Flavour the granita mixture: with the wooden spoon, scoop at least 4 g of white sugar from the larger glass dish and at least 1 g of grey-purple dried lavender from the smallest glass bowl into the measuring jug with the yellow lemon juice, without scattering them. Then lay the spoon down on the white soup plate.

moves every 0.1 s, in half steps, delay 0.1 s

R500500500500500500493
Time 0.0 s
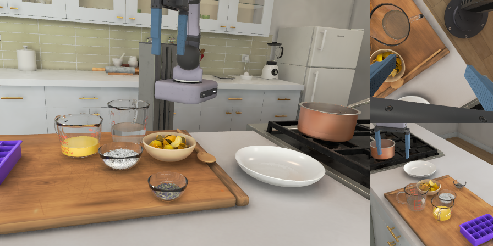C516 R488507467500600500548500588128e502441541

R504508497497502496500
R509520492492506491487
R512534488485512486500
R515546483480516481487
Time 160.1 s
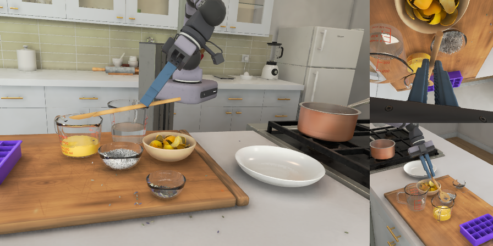C516 R476535420447581475507475403010e509457511

R494480489478516480500
R492480489478516480500
R492478489478514478500
R491478494478514478500
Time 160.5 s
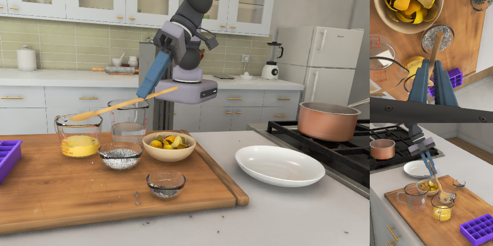C516 R474530418457584467490459409010e505453515

R489476494478516480500
R487474496478516480500
R485474497478516478500
R486476498478514478500
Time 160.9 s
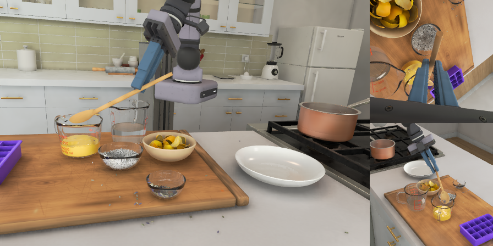C516 R472525416466584457472448419010e502449521

R486478498480514479500
R486480500482514481500
R486484500483512483500
R486486502483510487500
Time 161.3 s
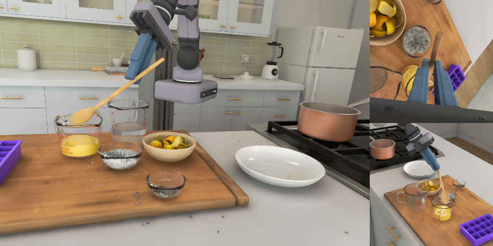C516 R469521416474581448455442432010e500446526

R489486504488508488500
R501486506493500497500
R512486510500490510500
R527484514501480518500
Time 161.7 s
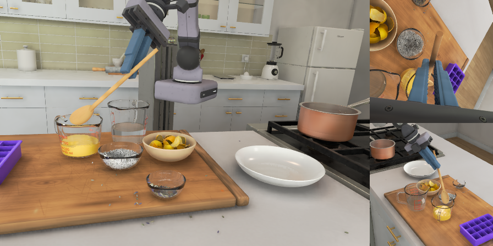C516 R467518417478578441448440440010e499444531

R538484518504474522500
R548488516506472521500
R553496513505470519500
R559504512505470519500
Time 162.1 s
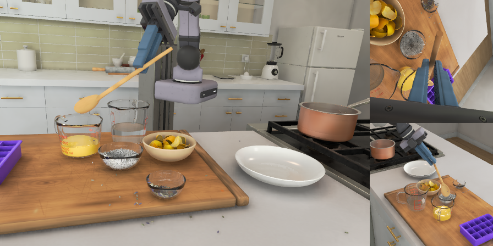C516 R475514420477576439469435431010e502442536

R565508511507468517500
R569512512507466515500
R571518512507466515500
R571522512507468515500
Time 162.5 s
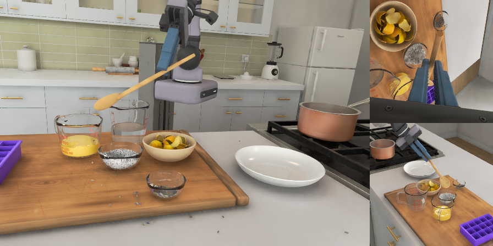C516 R488516423482576437495436424010e505441540

R571524512509468515500
R571528512507466515500
R570532514507466515500
R566530517507468515500
